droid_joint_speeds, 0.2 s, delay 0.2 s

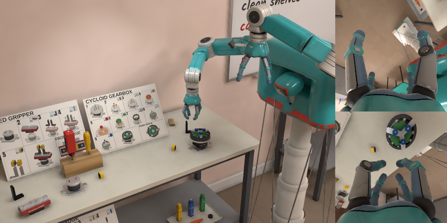R joints 28 76 -44 118 -108 81 135, 352 -388 210, 0 0 -100, 0 100 0, 34, tips 0 -24 123, 24 0 123, 0 24 123, -24 0 123. L joints 111 42 -63 85 -64 109 -16, 409 92 607, 0 0 -100, 0 -100 0, 126, tips 0 73 123, 73 0 123, 0 -73 123, -73 0 123. Torso joints 625. Base. Camera 1361 1102 1151, -45 -77 -45, -86 51 -1

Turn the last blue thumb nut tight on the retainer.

done
